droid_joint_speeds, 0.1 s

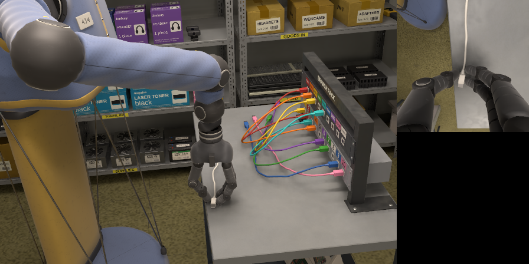R joints 101 54 -122 121 -69 -6 140, 609 -341 23, 0 -3 -100, 97 24 -1, 12, tips 0 -19 177, 15 15 178, -15 15 178. Torso joints 775. Base. Camera 882 -1335 802, -26 83 -49, 96 25 -7

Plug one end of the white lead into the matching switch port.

[0.00, 0.00, 0.00, 0.00, 0.00, 0.00, 0.00, 1.00, 0.000, 0.023, -0.025, 0.000, -0.003, -0.015, 0.000, -0.020, -0.017, 0.000, 0.000, 0.000, 0.00]
